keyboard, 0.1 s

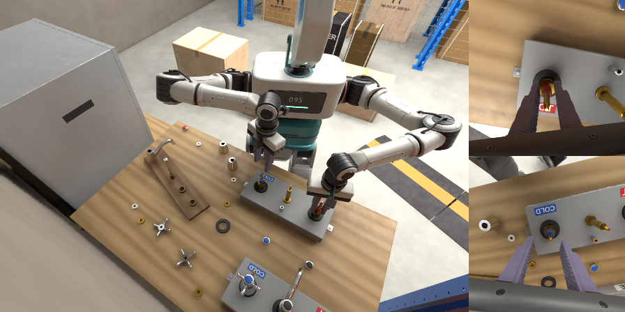R 84 682 518, 0 100 0, 59 0 -80, 46. L 280 786 385, 0 100 0, -97 0 23, 25. Base. Camera 870, -2 78 63, 100 3 0

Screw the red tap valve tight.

L> z21
